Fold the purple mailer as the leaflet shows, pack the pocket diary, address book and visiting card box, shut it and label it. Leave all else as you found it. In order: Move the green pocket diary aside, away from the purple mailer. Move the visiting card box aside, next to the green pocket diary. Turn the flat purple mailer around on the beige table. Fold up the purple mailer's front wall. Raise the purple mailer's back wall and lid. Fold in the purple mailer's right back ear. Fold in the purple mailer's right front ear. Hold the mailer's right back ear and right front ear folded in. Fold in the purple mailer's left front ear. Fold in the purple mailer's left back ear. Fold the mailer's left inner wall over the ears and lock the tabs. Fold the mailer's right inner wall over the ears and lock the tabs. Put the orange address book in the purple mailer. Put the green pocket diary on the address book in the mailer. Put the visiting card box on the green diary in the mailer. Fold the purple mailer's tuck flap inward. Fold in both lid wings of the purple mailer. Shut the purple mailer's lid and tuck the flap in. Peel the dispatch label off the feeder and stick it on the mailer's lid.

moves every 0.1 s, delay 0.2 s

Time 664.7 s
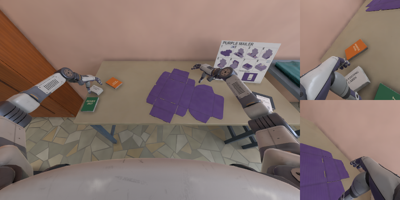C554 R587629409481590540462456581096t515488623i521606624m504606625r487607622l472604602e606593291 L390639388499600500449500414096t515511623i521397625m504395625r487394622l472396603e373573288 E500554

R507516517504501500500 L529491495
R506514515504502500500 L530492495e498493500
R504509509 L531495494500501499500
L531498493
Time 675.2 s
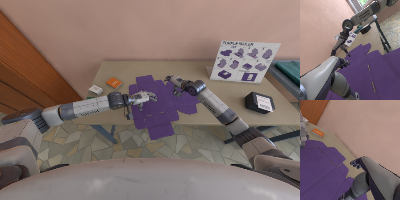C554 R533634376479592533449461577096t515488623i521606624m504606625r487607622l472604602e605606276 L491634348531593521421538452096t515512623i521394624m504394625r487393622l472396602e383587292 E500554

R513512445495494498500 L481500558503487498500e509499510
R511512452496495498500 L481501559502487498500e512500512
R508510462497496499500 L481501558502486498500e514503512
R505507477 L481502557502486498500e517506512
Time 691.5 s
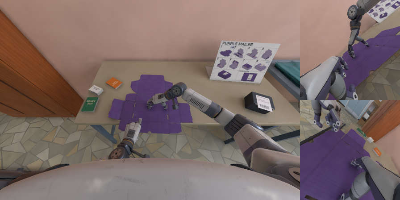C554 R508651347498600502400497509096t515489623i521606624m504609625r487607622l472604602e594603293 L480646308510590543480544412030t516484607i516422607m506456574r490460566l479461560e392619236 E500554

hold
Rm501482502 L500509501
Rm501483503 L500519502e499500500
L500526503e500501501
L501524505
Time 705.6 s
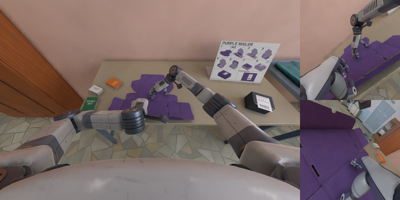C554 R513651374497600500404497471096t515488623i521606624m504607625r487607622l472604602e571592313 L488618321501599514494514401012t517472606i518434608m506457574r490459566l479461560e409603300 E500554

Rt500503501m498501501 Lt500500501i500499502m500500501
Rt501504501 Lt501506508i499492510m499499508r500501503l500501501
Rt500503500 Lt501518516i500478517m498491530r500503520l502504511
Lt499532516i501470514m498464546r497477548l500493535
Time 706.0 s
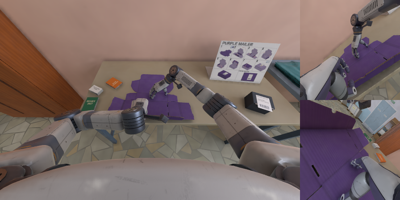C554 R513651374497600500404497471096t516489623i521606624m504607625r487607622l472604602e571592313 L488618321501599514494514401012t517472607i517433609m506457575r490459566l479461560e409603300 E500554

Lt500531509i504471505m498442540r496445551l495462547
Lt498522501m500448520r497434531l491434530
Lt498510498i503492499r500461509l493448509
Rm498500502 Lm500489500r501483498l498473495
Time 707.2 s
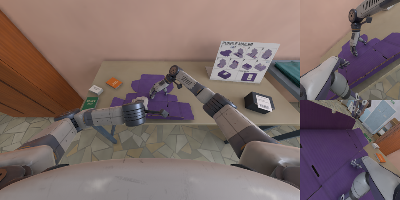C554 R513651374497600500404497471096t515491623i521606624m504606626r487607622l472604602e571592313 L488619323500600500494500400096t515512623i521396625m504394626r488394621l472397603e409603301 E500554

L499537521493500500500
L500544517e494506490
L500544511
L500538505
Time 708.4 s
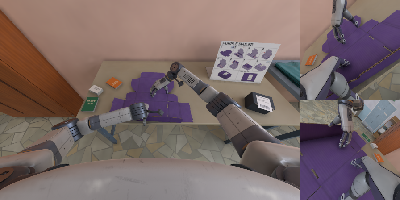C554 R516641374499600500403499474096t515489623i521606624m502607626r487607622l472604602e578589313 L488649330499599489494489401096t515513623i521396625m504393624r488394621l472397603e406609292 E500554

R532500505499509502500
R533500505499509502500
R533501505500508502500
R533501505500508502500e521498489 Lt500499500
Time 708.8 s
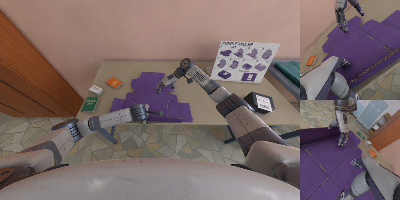C554 R529638376496600500401496486096t515488623i521606624m504606625r487607622l472604602e587590309 L488649330499599490494490401096t515511623i521396625m504393624r488394621l472397603e406610292 E500554

R533501505500508502500e521497489 Lm500501502
R533500505500509502500 Lt501498500
R533501505500509502500 Lt501497501
R533501505500508502500 Lm501501502
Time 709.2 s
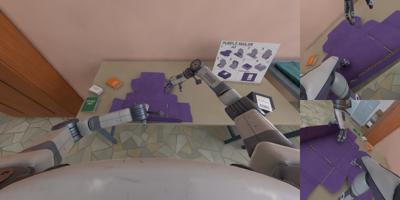C554 R541637377493600501400493497096t515488623i521606624m504606625r487607622l472604602e595589304 L488649330499599490494490401096t515510623i521396625m504393624r488394621l472397603e406610292 E500554

R533502505500508502500
R537501506500510503500
R547501507499512503500 Lm501502502
R552501507499513503500 L499509499
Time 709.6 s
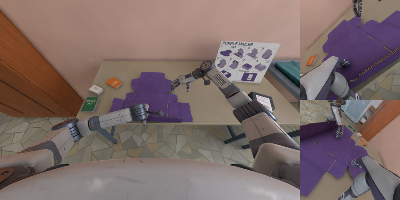C554 R554637379491600502401490509096t515488623i521606624m504606625r487607622l472604602e601589300 L488648330499600490494490401096t516508623i521396625m504393625r488394621l472397603e406610292 E500554

R544502506500511503500
R530502505500508502500
R514501503
R504501502
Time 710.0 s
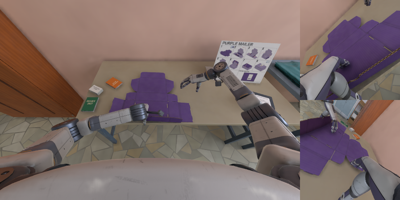C554 R572637381486599504404486524096t515488623i521606624m504606625r487607622l472604602e605588297 L488648330499600490494490401096t516508623i521396625m504393625r488394621l472397603e406609292 E500554

hold
hold
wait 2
R499502503
hold
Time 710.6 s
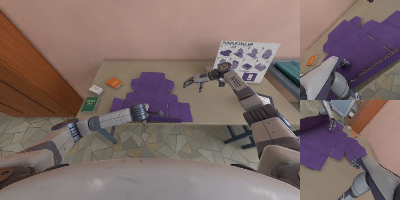C554 R574637381486599504404486526096t515488623i521606624m504606625r487607622l472604602e606588296 L488648330499600490494490401096t516508624i521396625m504394625r488394621l472397603e406609292 E500554

hold
hold
R500501502t517499499i501508496m500512497r499514495l497506496
Ri502506497m500515495r498515494l496504497
Rt515499499i503506497m500515495r497515493l495504497
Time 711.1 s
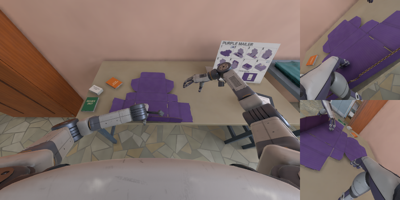C554 R574637381486599504404486526096t516487623i521606624m504607625r487607622l472605602e605588297 L488648330499600490494490401096t516507624i521396625m504394625r488394621l472397603e406609292 E500554

Rt511499499i502506498m500515494r497514492l496504497
Rt511500498m500515493r498513491l497504497
Rt514500497i501506497m500514492r498513490l498504497
Rt515500496i501506496m500511493r499512489l499504497
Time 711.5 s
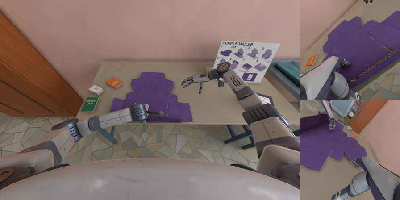C554 R574637381486599504404486526096t536486622i524612622m504628618r484628612l467608600e605587297 L488648330499600490494490401096t516507624i521396625m504394625r488394621l472397603e406609292 E500554

Rt513500496i501507496m500507496r499510491
Rt513501496i501509495m501505498r499507493l499504497
Rt512501496i501511493m501504498l499504497
Rt512501495m500504497r500501499l499504496
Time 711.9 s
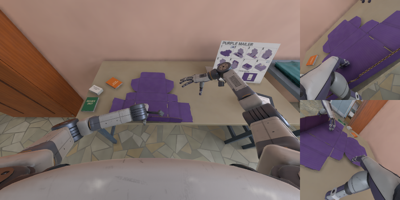C554 R574637381486599504404486526096t554486617i525620617m504641610r483643599l466611598e605587297 L488648330499600490494490401096t516507624i521396625m504394625r488394621l472397603e406609292 E500554

Rt514502493i500506495m500505497l499504496
Rt513502493i500507494l499504496
Rt511502495i501508493m500503498
Rt508502495i501509492m500504496l498504496
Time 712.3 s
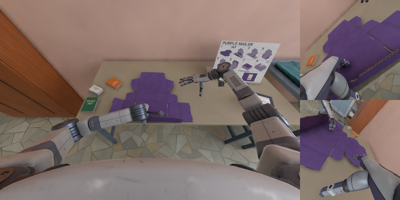C554 R574637381486599504404486526096t571488610i525630610m504647607r482645597l466613596e605587297 L488648330499600490494490401096t516507624i521396625m504394625r488394621l472397603e406609292 E500554

Rt509502494i501508492m500504496l498504496
Rt511502493i501507493
Rm500502499l499504496
Rt509503493m500501499l499504496
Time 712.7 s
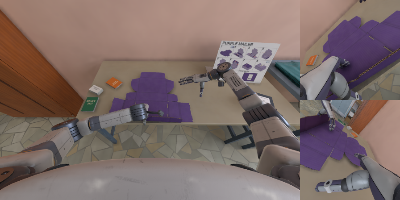C554 R574637381486599504404486526096t583490603i527641601m504652603r482645598l464616593e605587297 L488648330499600490494490401096t516507624i521396625m504394625r488394621l472397603e406609292 E500554

Rt511504491i500501499l499504496
Rt511504490i500501499l499503496
Rt511505489i500501499l499503496 Lm501501502
Rt511506486i500501498l498503496
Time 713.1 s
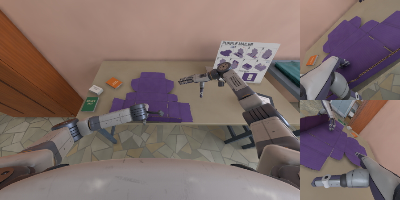C554 R574637381487599504404486526096t596495592i527644597m504653602r482645598l463621589e605587297 L488648330499600490494490401096t516507624i521396625m504394625r488394621l472397603e406609292 E500554

Rt510506487l498503496 Lt499500499
Rt508506488i500502497l499503496
Rt506505490l499503496
Rt506505489l499503496 Lt500499501
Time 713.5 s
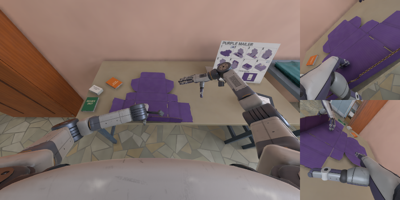C554 R574637381487599504404486526096t609502577i527643598m504653602r482645598l462622587e605587297 L488648330499600490494490401096t515507623i521396625m504394626r488394621l472397603e406609292 E500554

Rt506505489l499503496
Rt505505489
Rt505506488 Lt501499500
Rt504506487
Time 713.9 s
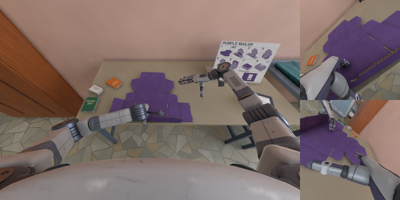C554 R574637381487599504404486526096t617508563i527644596m504653602r482645598l461625584e605587297 L488648330499600491494490401096t515508623i521396625m504394626r488394621l472397603e406610292 E500554

Rt504506488 Lt501500500m501501501
Rt503506488
hold
hold
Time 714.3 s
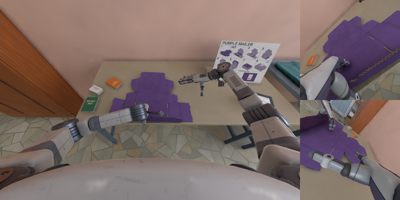C554 R574637381487599504404486526096t622516547i527644596m504653602r482645598l461625583e605587297 L488648330499600490494490401096t516507623i521396625m504394625r488394621l472397603e406610292 E500554

hold
hold
R504508502500504501500
R508515503501508502500
R511523504501511503500
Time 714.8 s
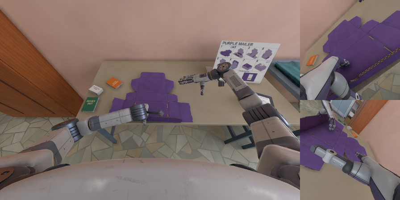C554 R574637381486599504405486526096t623519541i527644596m504653602r482645598l461625583e605588297 L488648330499600490494490401096t516507623i521396625m504393625r488394621l472397603e406609292 E500554

R510528505501513504500e501510490 Lt499500500
R507535506501512504500e497512493
R504539506501510503500e491514497
R497538506501505502500e485513502
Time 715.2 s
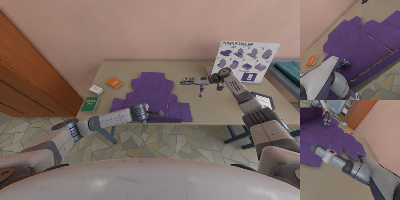C554 R578646383483598507410481540096t623519541i527644596m504653602r482645598l461625583e605592293 L488649330499600490494490401096t516507623i521396625m504393625r488394621l472397603e406610292 E500554

R492531506
R486524505
R482517505
R480510506
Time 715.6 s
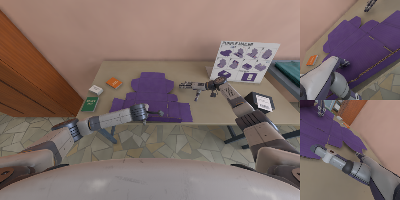C554 R576659384481598510414479546096t623519541i527644596m504653602r482645598l461625583e599596295 L488649330499600490494490401096t515508623i521396625m504394625r488394621l472397603e406610292 E500554

R480505507
R479501507 Lt501500500
R478501506
R475502503500501501500
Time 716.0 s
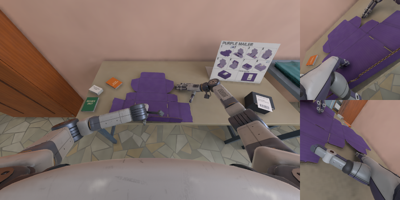C554 R569663386481598510414479546096t623519541i527644596m504653602r482645598l461625583e595598297 L488649330499600490494490401096t515508623i521396625m504393625r488394621l472397603e406610292 E500554

R472502499501500502500i502504494 Lm501502502
R475500496503499504500m501499502
R482494495504498507500i500502497m501498504 Lm501503502
R489481494504495509500m502497504 Lt499500500
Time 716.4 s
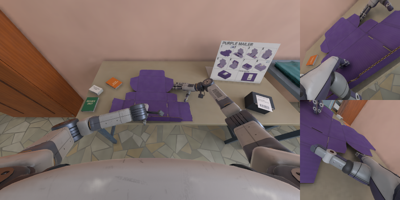C554 R559663387480597511414477546096t623519541i527645595m504653602r482645598l461625583e594601295 L488649330499600490494490401096t516508623i521396625m504393625r488394621l472397603e406610292 E500554

R495466493504492510500i500503496m501500500
R497458486504489509500m500502497e519493490
R498457479503487508500m499503496 Lm502503502
R499462473502486506500i501504494
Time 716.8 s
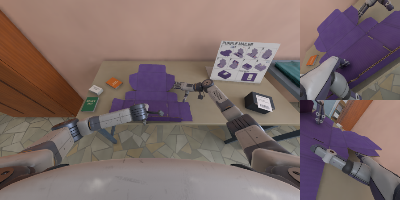C554 R554654384467593514414464538096t623519541i527645596m505651605r482645598l461625583e598601292 L488648330499600490494490401096t516508623i521396625m503393625r488394621l472397603e406610292 E500554

R501468470501485504500i502504494
R501478464500485502500i504503494
R500487458499485501500i506503494
R499496453499488501500i507503494 Lm502504502
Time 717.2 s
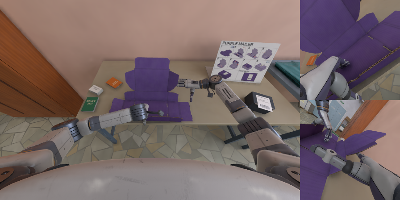C554 R554639372459591510412458520096t623519541i526648592m505653602r482645598l461625583e606598286 L488648330499600490494490401096t516508623i521396625m504393625r488394621l472397603e406609292 E500554

R499501451500491501500i507503494e523497468
R499506457500494500500
R499506470500496500500i503503494
R499503495i499504494
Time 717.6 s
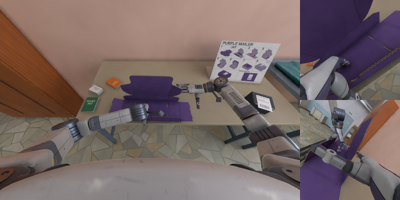C554 R553637354458591504410458507096t623519541i530648590m505653602r482645598l461625583e615597274 L488648330499600490494490401096t516508623i521396625m504393625r488394621l472397603e406610292 E500554

R500498520499501501500i496504494
R501496542499504500500i493502496
R502499552500507500500i493498503
R504508555500510498500i495492512 Lm502505502
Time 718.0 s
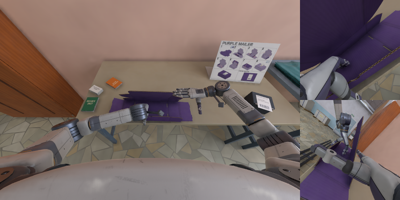C554 R553637354457590503410457507096t623519541i527652584m505653602r482645598l461625583e612598278 L488649330499600490494490401096t516508623i521396625m504393625r488394621l472397603e406610292 E500554

R508519551500511497500i501491513
R514531541499511495500i507490513
R522540529499508494500i510491510
R533540513499504493500i510494505
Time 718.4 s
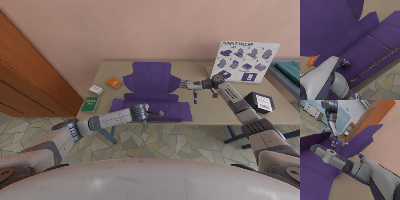C554 R556641373460591508411459519096t623519541i523644596m505653602r482645598l461625583e602598290 L488648330499600491494491401096t516508623i521396625m504393625r488394621l472397603e406610292 E500554

R540533501499501494500i501501498
R538523495500499495500i496505494
R529516494500498496500i495506494
R516508496i497503497
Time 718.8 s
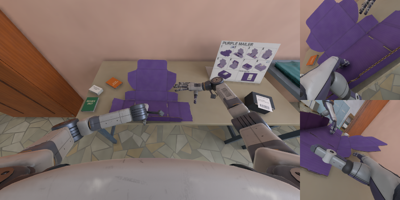C554 R568655377467594508409466524096t623519541i531639601m505653602r482645598l461625583e599597295 L488649330499600491494491401096t516508623i521396625m504393625r488394621l472397603e406610292 E500554

R507504499499499499500 Lm502505502
hold
hold
hold
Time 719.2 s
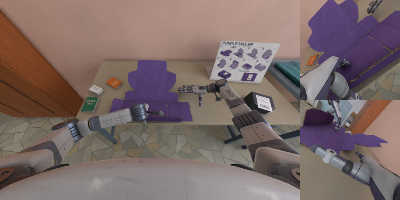C554 R574657376469595507408469522096t623519541i527643597m505653602r482645598l461625583e599597296 L488649330499600491495491401096t516508623i521396625m504393625r488394621l472397603e406610292 E500554

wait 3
R501501500
Lm501506502
hold
hold
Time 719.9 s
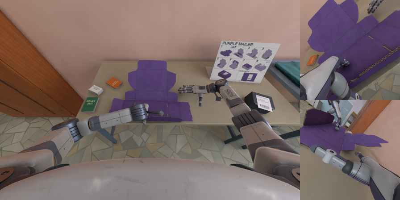C554 R575657375470595507408469522096t623519541i527643597m505653602r482645598l461625583e599597295 L488649330499600491495490401096t516508623i521396625m504393625r488394621l472397603e406610292 E500554

R502510498500499497500
R500518494499498494500e501501498
R481517495499497495500e499505497 Lm502506502
R461507498499496498500e497507496
R462494489
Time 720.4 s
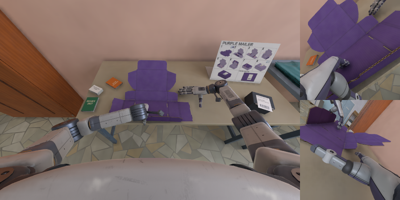C554 R575662374474596506406474520096t623519541i527643597m505653602r482645598l461625583e599597294 L488649330499600490494490401096t516508623i521396625m504393625r488394621l472397603e406610292 E500554

R480483476
R493474468500501499500
R493470466499502497500i501501499
R489470470498504494500
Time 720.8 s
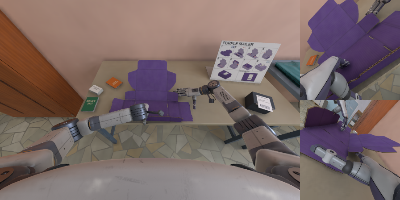C554 R563658367475597505405475518096t623519541i526643597m505653602r482645598l461625583e607599285 L488648330499600491494490401096t516508623i521396625m504394625r488394621l472397603e406609291 E500554

R485473474498506492500i502503497
R484479479497508492500i503503496
R486484483497509492500i503502496
R486488487497510492500i503504494 Lt501500500
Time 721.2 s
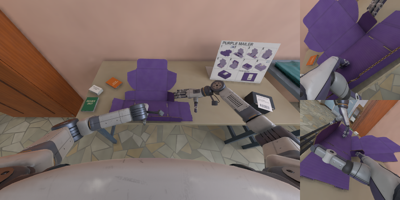C554 R559647356485599504404484525096t623519541i527644596m505653602r482645598l461625583e617593275 L488648330499600490494490401096t515508623i521396625m504394625r488394621l472397603e406609292 E500554

R486490489497510492500i502504494
R484492490496510492500i500504494
R484493492496510491500i498504494
R481494493496510492500i497504494
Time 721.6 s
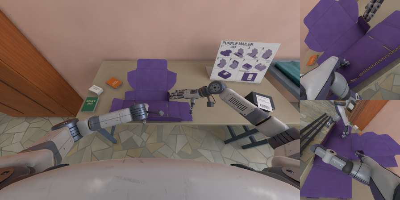C554 R554642350497600501408496538096t623519541i529646594m504653602r482645598l461625583e620590274 L488648330499600490494490401096t516508623i521396625m504394625r488394621l472397603e406609292 E500554

R479495494495511492500i499502497 Lm501505503
R478497496495511493500i500499501m501501499 Lt499499500
R477498499495511493500
R477501501495511493500m502501499
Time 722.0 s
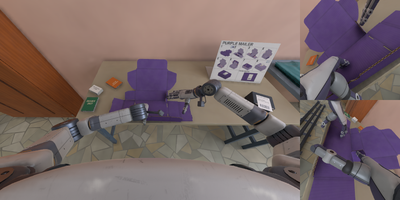C554 R547639347508600495414509551096t623519541i527647592m504653602r482645598l461625583e617591278 L488648330499600491494490401096t516508623i521396625m504394625r488394621l472397603e406609292 E500554

R477502503495511493500
R477506505495511494500 Lt500499500
R479509507495510495500m501500500 Lm501505501
R486512509497506497500
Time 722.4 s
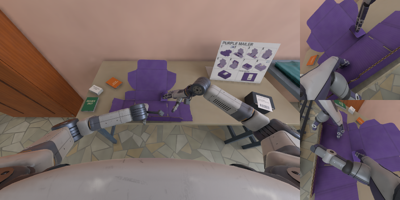C554 R539639347515598487424520562096t623519541i527644596m505654602r482645598l461625583e610595286 L488648330499600491494491401096t515508623i521396625m504394626r488394621l472397603e406609292 E500554

R496510508500502499500m499500501
R510497499503495503500m498499501
R523483489505488506500m497499501
R533474484505484508500m497499501e539473471
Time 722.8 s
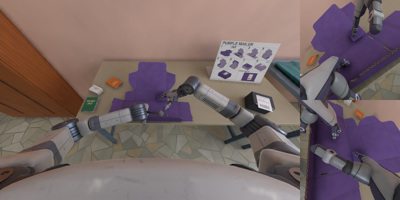C554 R534643349517597483430524567096t623519541i527644596m505654602r482645598l461625583e607596287 L488648330499600491494490401096t515507623i521396625m504394625r488394621l472397603e406609291 E500554

R538473482505484507500m499500500
R544476478504486506500m501500499
R547482474502490505500
R540490474500496502500m502501499
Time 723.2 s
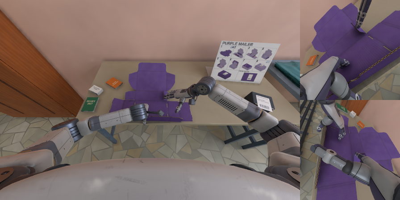C554 R547633342511599494416512552096t623519541i527644596m502653603r482645598l461625583e622585275 L488649330499600490494490401096t515507623i521396625m504393625r488394621l472397603e406610291 E500554

R531497476499502500500
R524501478498505498500
R522502478498506498500
R519503476498506498500 Lm502506503
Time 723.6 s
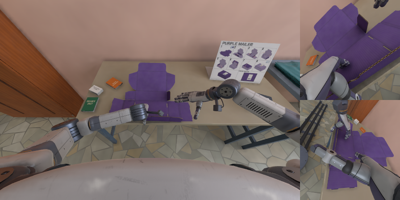C554 R561629332508600496413509549096t623519541i527644596m505654602r482645598l461625583e632573261 L488649330499600490494490401096t515507623i521396625m504393625r488394621l472397603e406610292 E500554

R516503473499506499500
R513503472499507499500 Lt501500501
R512504473499507499500
R506508473499507499500
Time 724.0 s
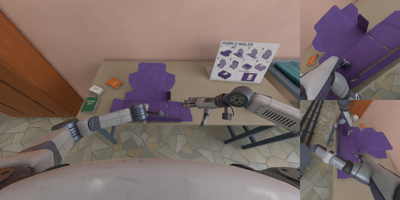C554 R569630322510599493418512556096t623519541i527644596m505654602r482645598l461625583e636560251 L488649330499600491494490401096t515507623i521396625m504393625r488394621l472397603e406610292 E500554

R501512473499506499500 Lt500499500
R497515472499505500500 Lt500500499
R497514474499504500500 Lm501506502
R498509483499503500500
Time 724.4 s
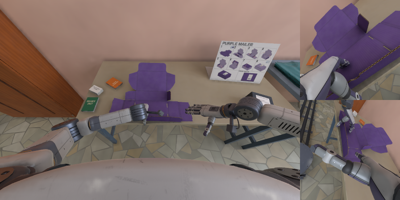C554 R571633311511599492424514563096t623519541i527644596m505654602r482645598l461625583e637549246 L488649330499600491494491401096t516507624i521396625m504393626r488394621l472397603e406610292 E500554

R499504494
hold
Lt499500500
Lm501506501
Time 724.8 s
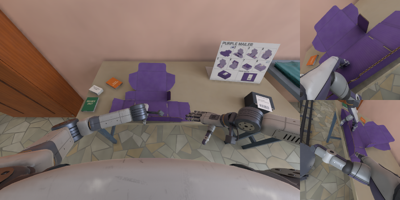C554 R570636304510599491426514565096t623519541i527644596m505654602r482645598l461625583e637547245 L488649330499600491494491401096t516508623i521396625m504394626r488394621l472397603e406610292 E500554

hold
hold
R500500502 Lm501506502
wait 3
R496508493500501500500
R492516484500503500500
